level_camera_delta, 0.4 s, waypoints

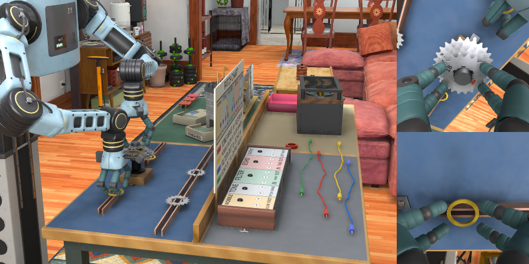R -242 644 1528, 0 100 0, -23 0 -97, 38, tips 18 -27 111, 19 27 112, -19 27 111, -19 -27 112. L -197 533 1676, 0 100 0, -95 0 -32, 48, tips 19 32 131, 19 -32 132, -19 -32 131, -19 33 131. Base. Camera 1482, 0 29 96, 100 1 0

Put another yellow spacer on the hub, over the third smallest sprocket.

R499506500500500500499t500500499i500500500m500501500r500499500 L501503499500500500485t500485497i500522494m500522494r500478495 B500500500
